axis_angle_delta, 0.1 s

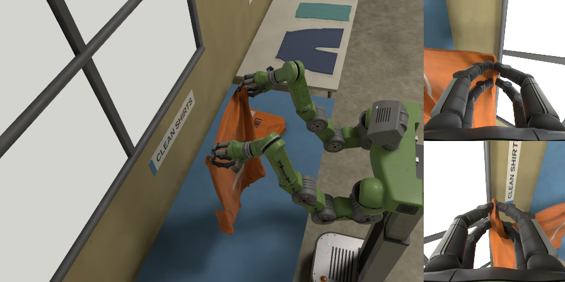R 661 -107 1642, 87 0 -50, -50 0 -87, 0, tips 19 -7 147, 18 9 148, -18 8 148, -18 -7 148. L 663 285 1641, 87 1 -50, 50 0 87, 0, tips 17 6 147, 18 -10 147, -18 -8 147, -18 8 148. Base. Camera 281 1030 2710, 30 -58 -76, -94 -31 -13

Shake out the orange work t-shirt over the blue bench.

right position: 0.8 0.1 -4.0; rotation: -0.25 0.94 -0.24 0.2; thumb: -0.1 3.6 -2.6; index: 0.0 -4.9 -4.0; middle: 0.0 -4.8 -4.1; ring: 0.0 4.7 -4.1
left position: 0.9 0.0 -4.0; rotation: -0.44 0.87 -0.23 0.2; thumb: 0.1 -3.5 -2.6; index: 0.0 4.9 -4.1; middle: 0.0 4.8 -4.0; ring: 0.0 -5.0 -4.3
base: 0.0 0.0 0.0
